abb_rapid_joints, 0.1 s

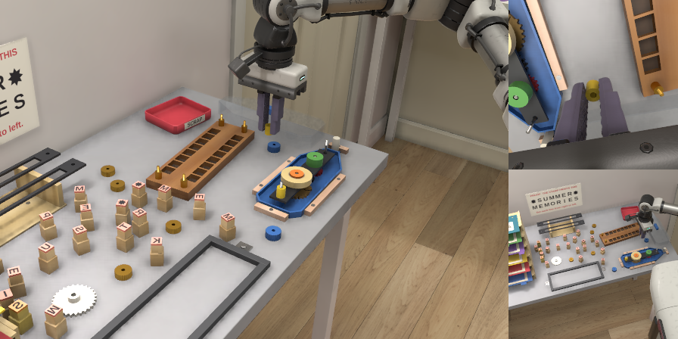R joints 43 107 -83 107 -72 91 -35, 692 108 70, 0 0 -100, 98 19 0, 14. Torso joints 486. Camera 60 888 602, 55 -65 -53, -74 -67 5
MoveAbsJ [42.6,107.0,-83.3,107.4,-71.6,91.2,-35.1], vmax, fine, tool0;
g_MoveTo 13.6;
Set_torso [486.2];

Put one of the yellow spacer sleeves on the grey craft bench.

MoveAbsJ [41.8,105.0,-86.4,108.0,-74.7,88.6,-34.5], vmax, fine, tool0;
g_MoveTo 8.7;
